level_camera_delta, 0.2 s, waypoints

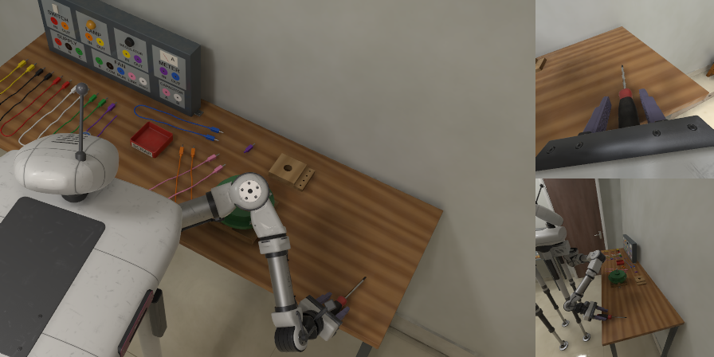R 306 1531 805, 60 45 66, 74 0 -68, 50. Base. Camera 1569, 6 78 62, 100 -8 0

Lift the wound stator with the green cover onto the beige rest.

R501485500476500522500 B500500500
